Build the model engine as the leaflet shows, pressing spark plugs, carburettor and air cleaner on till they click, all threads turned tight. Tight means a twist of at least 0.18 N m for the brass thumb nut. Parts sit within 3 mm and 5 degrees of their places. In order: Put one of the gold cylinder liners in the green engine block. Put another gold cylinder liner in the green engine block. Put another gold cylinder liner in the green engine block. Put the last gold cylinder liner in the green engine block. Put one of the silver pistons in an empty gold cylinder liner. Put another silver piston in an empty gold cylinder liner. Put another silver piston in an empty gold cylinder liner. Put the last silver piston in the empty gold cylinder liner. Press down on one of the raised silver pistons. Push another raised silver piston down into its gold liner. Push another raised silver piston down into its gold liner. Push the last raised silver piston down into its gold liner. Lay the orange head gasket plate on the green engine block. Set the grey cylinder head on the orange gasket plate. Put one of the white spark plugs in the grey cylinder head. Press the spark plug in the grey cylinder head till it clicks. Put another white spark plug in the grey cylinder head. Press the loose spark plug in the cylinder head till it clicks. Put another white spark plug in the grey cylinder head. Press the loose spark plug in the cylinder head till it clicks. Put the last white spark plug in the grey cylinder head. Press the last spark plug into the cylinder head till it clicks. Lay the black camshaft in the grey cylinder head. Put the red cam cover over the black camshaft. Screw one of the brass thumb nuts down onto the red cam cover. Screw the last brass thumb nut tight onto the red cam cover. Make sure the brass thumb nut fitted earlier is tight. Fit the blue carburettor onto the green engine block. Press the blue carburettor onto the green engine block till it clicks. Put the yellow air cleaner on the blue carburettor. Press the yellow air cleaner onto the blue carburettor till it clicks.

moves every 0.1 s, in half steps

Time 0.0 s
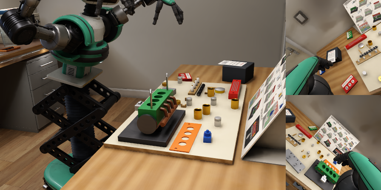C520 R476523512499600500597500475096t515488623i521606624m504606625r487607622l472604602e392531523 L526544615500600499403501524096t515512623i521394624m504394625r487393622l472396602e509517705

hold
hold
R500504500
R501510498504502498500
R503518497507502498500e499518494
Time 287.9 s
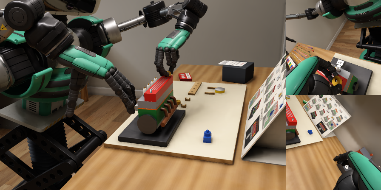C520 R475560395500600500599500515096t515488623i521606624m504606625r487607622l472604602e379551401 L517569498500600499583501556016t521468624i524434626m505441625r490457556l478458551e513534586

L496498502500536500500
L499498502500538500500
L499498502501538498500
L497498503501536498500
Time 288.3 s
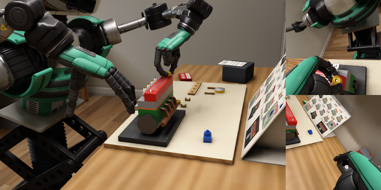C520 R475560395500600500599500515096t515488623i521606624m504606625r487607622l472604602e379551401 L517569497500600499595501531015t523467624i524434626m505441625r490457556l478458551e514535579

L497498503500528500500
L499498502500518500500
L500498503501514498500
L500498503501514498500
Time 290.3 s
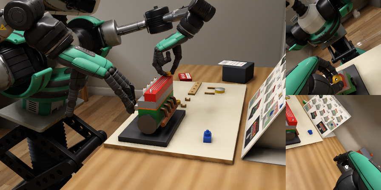C520 R475560395500600500599500515096t515488623i521606624m504606625r487607622l472604602e379551401 L517570497499600499597501476012t528465623i523432626m505443624r490457556l478458551e514537563

L502498501501522498500
hold
L500500503500498500500
hold
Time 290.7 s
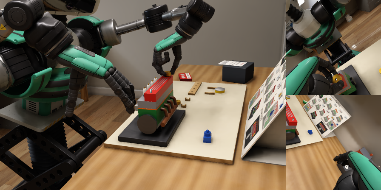C520 R475560395500600500599500515096t515488623i521606624m504606625r487607622l472604602e379551401 L517570497499600499595501469011t529464623i523432626m505444623r490457556l478458551e513535562

hold
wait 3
Rr500499500
Ri501500500m501500500r500480501l501492504
Ri502500500m502500500r501448487l503463506
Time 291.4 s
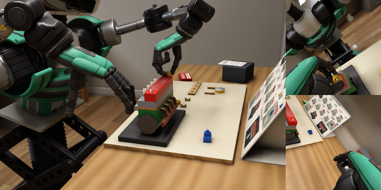C520 R475560395500600500599500515096t515488623i522605624m504606625r487596623l472600605e379551401 L517570497499600499595501469011t529464623i523432626m505444624r490457556l478458551e513535562

Rr502436457l507439486
Ri502500500r502456447l507444457
Rr502484459l505471452
Rr501498485l501495470
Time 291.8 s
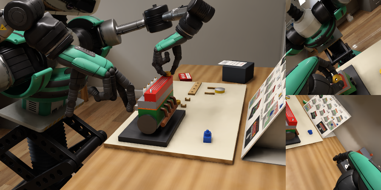C520 R475560395500600500599500515096t515488623i524605624m506606625r490540570l479538565e379551401 L517570497499600499595501469011t529464623i523432626m505444623r490457556l478458551e513535562

Rr500500498l500501492
R501498506t500502501i500494501m500497500r500500497l500501497 Lt495483493i499514496m501506497
R509500526t500508501i500489501m500492500 Lt497494498i500505499m500502499
R520502551t500511501i500486501m500488500 Lt500501500i500499500m500499500e496488505
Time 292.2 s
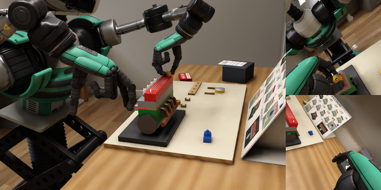C520 R477560399500600500599500515091t515493624i524597626m506601625r490540567l479539560e380551401 L516570496499600499595501469012t530465623i523432626m505444623r490457556l478458551e513535562

R529502574t500512501i500488500m500488500 Lt499501500m500498500
R535502589t500512500i500489500m500488500 Lt499502500i500498500m500497500
R537504596t500512500i500489500m500488500 Lt498502500i500498500m500497500
R537504596t500512500i500489500m500488500 L502494504t496507501i500495500m500491501r500501502l500501501
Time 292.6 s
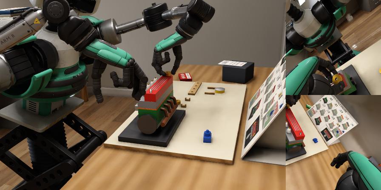C520 R484561418500600500599500515062t515507624i524583626m506586625r490540567l479539559e385549399 L517570496499600499595501469017t529467623i523429626m504442623r490457556l478458551e513534562

R536504598t500512500i500489500m501488500 L502476510500494500500t490512501i500493499m501485501e496482507
R537502599t500511500i500495500m501488500 L505458522500484500500t489510501i500496499m501483501r500502506l500501504e494468526
R537502599t500509500i500495500m500495500 L514466548498464499500t491506501i500500499m502490501r500501504l501503505e500476565
R537504596t500503500i500497500m500495500 L525484573500446500500t494502500i500503500m501498501l501502506e500494599
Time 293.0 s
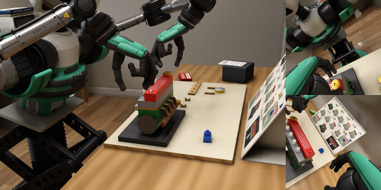C520 R492562436500600500599500515041t515519624i524575626m507574625r490540567l479539559e397545397 L518564502500600499598500482038t519477624i523424625m505426625r490459561l478460554e512529569

R537504596t500503500e570468504 L532494587500438500500i500504500m501502501r500502503l500500503e495506615
R538504594t500503499i500497499m500496499r500500499e576466509 L531496588500438500500t498500500m500503500r500502503l500499503e487510619
R537504593t501514497i499492498m500492498r500500497l500500498e582466514 L529496587500438500500r500501503l500500502e476506610
R536504595t500501500i500499500m499500500r500500499l501500500e584468521 L528494586500438500500
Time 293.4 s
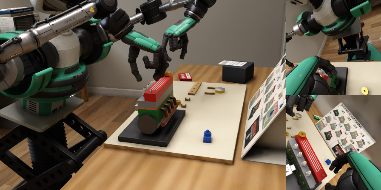C520 R500563457500600500599500516031t515524624i524570625m506570625r490540566l478539559e414538399 L525563521500600499596500529035t516478624i523428625m506428625r490461564l478460558e510531594

R536504595i500502501m500502501r500500501l500500501e585466529 L529494584500438500500r500499501
R537504596 L530496585500440500500r500499501
R537504596500500500500r500500501 L531496588502440501500r500499501l501500501
R538502594 L530496585502438501500r500500501
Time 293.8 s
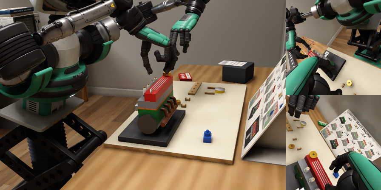C520 R509564481500600500599500516034t515522624i524572626m506572625r490540566l478539560e433531407 L533562542500600499568500573035t516478624i523428625m506428625r490460565l479461559e501535615

R536504595 L529496584500438500500
R536504595e574476561 L528494586500440500500
R536504595e566472568 L529494587501440498500
R537504593 L530494585501438498500
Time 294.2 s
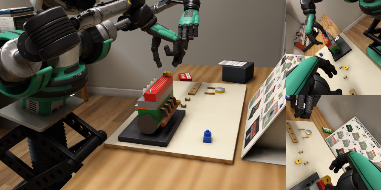C520 R517565502500600500599500516034t515522624i524572626m506572625r490540566l478539560e450525421 L539561561501600499527500596035t516478624i523428625m506428625r490460566l479461560e489541629

R537508593 L530496585502438501500
R537512593 L532494584500440500500
R535530586e548502574 L529496584501440498500
R530550577e542510569 L528496586503440500500
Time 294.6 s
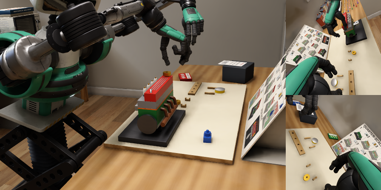C520 R525570522500600500599500516034t515522624i524572626m506572625r490540566l478539560e463524438 L546560580501600500481501598035t516478624i523428625m506428625r491460566l479461560e479548637

R522572555e534526547 L530494585503438500500
R516590534e525534529 L530494582501440498500
R508600515e520538514 L525496570500450500500
R503598503e515538504 L519496552500462500500
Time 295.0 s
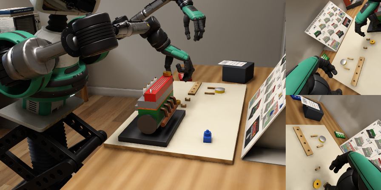C520 R528590529500600500599500516034t515522624i524572626m506572625r490540566l478539560e469531446 L552560597500600499443501582035t516478624i523428625m506428625r491460566l479461560e472552641

R498584499 L510498529501478498500
R500564497
R498534499
R500510500
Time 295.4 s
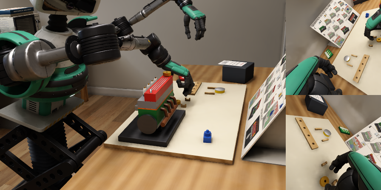C520 R528601529500600500599500516034t515522624i524572626m506572625r490540566l478539560e471537446 L553559599501600500438501578035t516478624i523428625m506428625r490460566l479461560e471553641

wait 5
R498498499
hold
hold
L500498500
hold
R497504500
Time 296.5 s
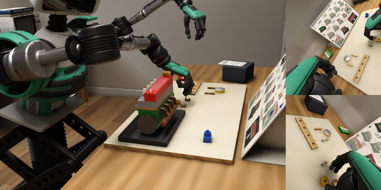C520 R528601528500600500599500516034t515522624i524572626m506572625r490540566l478539560e471537446 L553559599501600500438501578035t516478624i523428625m506428625r490460566l479461560e471553641

R492514501
R490524502
R492530501
R494528501
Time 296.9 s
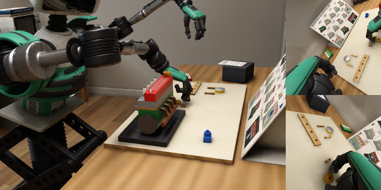C520 R526607529500600500599500516034t515522624i524572626m506572625r490540566l478539560e471539446 L553559599501600500438501578035t516478624i523428625m506428625r491460566l479461560e471553641

R497522500
R500514500
R500506500e500496503
hold
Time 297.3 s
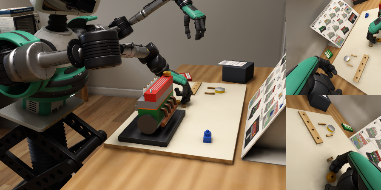C520 R526609529500600500599500516035t515522624i524571626m506572625r490540566l478539560e472540446 L553559599501600500438501578035t516478624i523428625m506428625r491460566l479461560e471553641

hold
Rt500503500i500496500m500497500
Rt500505500i500494500m500495500
Rm500495500
Rt500505500i500493500m500495500
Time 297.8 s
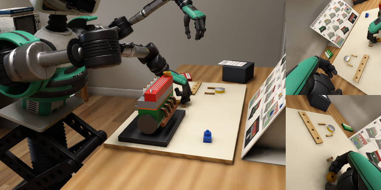C520 R526609529500600500599500516027t515526624i524567626m506568625r490540566l478539560e472540446 L553559599501600500438501578035t516478624i523428625m506428625r490460566l479461560e471553641

Rt500504500i500494500m500495500
Rt500504500i500494500m500495500
Rt500499500i500493500m500499500
Ri500492499
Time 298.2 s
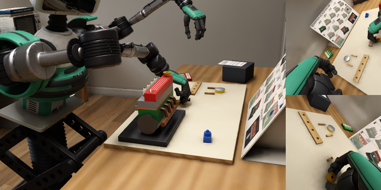C520 R526609529500600500599500516021t515527625i524562626m506564626r490540566l478539560e472540446 L553559599501600500438501578035t516478624i523428625m506428625r491460566l479461560e471553641

R500502500500498500500t500506498i499496498m500497498r500500499l501500499
Rt501514497i499496498m500494498r500500497l501500497
R498500499500500500500t502519495i499495497m500492497
R498490499i499494498r500500497
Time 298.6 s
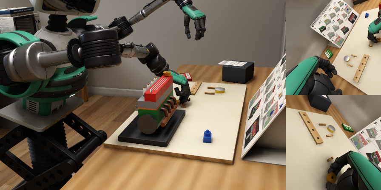C520 R526609529500600500599500517019t515528624i524561626m507563625r490540564l479539558e472540446 L553559599501600500438501578035t516478624i523428625m506428625r491460566l479461560e471553641

R500474500t501513497i499494498m499494498r500500497l501500497
R500446500t501510498i499495499r500500497
R498420499r500500497
R497404497500494500500r500500497l500500498e485456493
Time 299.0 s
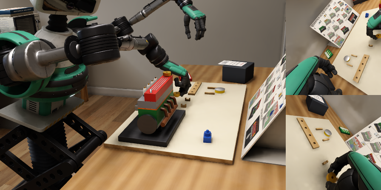C520 R526598528501600501599499516019t515528625i524561626m506563625r490540561l479539555e470536445 L553559599501600500438501578035t516478624i523428625m506428625r491460566l479461560e471553641

R495400493500488500500t501512497i499494498l500500498e480454486
R492402478500486500500t501514496r500501497l500500498
R485408462500484500500t501516495i498493497m500493497l500501498
R478422442500484500500i498493498
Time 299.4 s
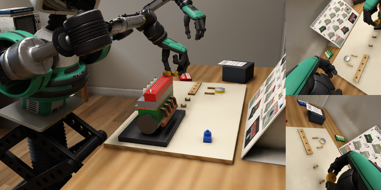C520 R524577524501600500597499526018t515529624i524561626m506563625r491540558l479540552e465528439 L553559599501600500438501578035t516478624i523428625m506428625r491460566l479461560e471553641

R474434429500484500500t501515496r499501499
R470450418499484502500t501514496l500501499e445496425
R466462412499482502500e441506424
R466468409499482502500r500502499l500501499e437514426
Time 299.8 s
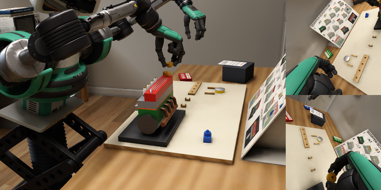C520 R519567509501600500593499536018t516529624i524561626m506563625r490541557l478541551e453528423 L553559599501600500438501578035t516478624i523428625m506428625r491460566l479461560e471553641

R466470407500484503500e436520433
R465472408500484503500e432522438
R466470407499484502500e431524445
R466468407500484500500e433522455
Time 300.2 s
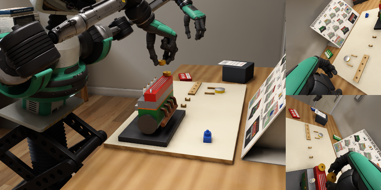C520 R511559487501600500587499549018t516529624i524561626m506563625r490543556l478542551e438532409 L553559599501600500438501578035t516478624i523428625m506428625r491460566l479461560e471553641

R466472407499482502500e434524461
R466474407499482502500e434522466
R466490409500484503500e438526472
R476522428500488503500
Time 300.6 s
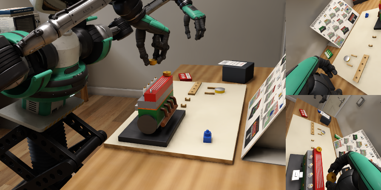C520 R504554469501600500581499559018t516529624i524561626m506563625r490543556l478542551e424537401 L553559599501600500438501578035t516478624i523428625m506428625r491460566l479461560e471553641

R484554450499490502500
R492558475t500512497i499494498
R498540493t499510497i499495498m500494497
R499518502
